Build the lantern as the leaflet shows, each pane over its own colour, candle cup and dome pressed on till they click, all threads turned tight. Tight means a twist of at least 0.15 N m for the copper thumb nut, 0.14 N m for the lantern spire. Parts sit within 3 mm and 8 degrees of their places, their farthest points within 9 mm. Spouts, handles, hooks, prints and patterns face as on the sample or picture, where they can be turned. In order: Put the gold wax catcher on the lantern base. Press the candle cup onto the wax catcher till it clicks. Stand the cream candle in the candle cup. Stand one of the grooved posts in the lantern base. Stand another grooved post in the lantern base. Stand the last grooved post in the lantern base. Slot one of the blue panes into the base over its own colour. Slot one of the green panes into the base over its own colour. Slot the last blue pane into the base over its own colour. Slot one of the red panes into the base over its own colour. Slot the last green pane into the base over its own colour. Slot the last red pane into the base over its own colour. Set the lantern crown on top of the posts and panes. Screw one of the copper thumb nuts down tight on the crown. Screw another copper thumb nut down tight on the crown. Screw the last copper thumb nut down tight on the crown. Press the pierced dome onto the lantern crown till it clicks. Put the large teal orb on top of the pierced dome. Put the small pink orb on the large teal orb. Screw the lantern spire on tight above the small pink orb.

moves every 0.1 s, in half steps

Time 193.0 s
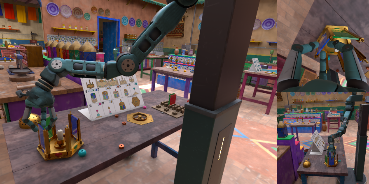C517 R409582396494600498564505576028t500478652i520511653m481511652e489520422

R501464501
R501446499501504499500
R512442516500512500500
R531458542499524499500
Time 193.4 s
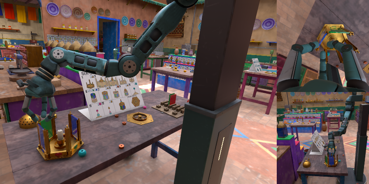C517 R411572398494600498569506572027t500478652i519511653m481511652e490521422

R548478570499532499500
R557486583499534499500
R562488589499536499500
R562490589500536500500
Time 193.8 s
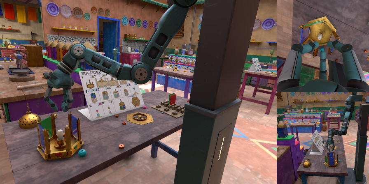C517 R423568416494600498585506552027t500478652i519511653m481511652e503529428

R561490588500536500500
R563492586499536499500
R563492584499536499500
R563492581500536500500
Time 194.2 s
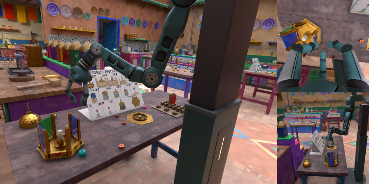C517 R437566434493600498596507528027t500478652i519511653m481511652e517534433

R566490578500536500500
R572490576500534500500
R574490573500532500500
R579492569500532500500
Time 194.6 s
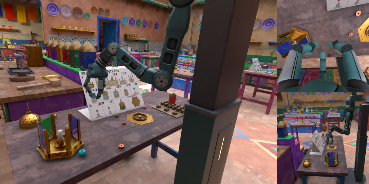C517 R452564450492600499600508503027t500478652i519511653m481511652e529537434

R583492568501534499500
R586492565503536500500
R585492561501536501500
R585492558500536500500
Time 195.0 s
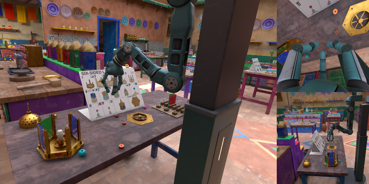C517 R470562463491600501597509477027t500478652i519511653m481511652e542537430

R585494555501534499500
R590496554500534497500
R591496552499534496500
R592496551497534494500
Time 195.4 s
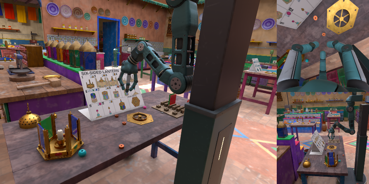C517 R489561474492600502588508453027t500478652i519511653m481511652e548537422

R595498551497534494500
R595500551497534494500
R594500553497534494500
R592502554499536496500
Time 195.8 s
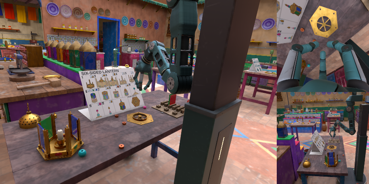C517 R510561485495600501573504432027t500478652i519511653m481511652e545536418

R592504557499536496500
R592508557499534496500
R592508557499534496500
R592510557499534496500
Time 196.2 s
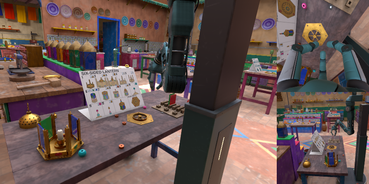C517 R529562496497600501553502415027t500478652i519511653m481511652e540537422

R592510557499534496500
R594512555500534497500
R595512551500534497500
R594512547500534497500
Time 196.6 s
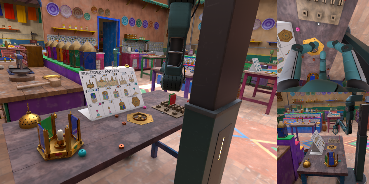C517 R549565507498600500531501405027t500478652i519511653m481511652e540537432

R594510544500534497500
R597510539500536497500
R599512534500536497500
R600512533500536497500
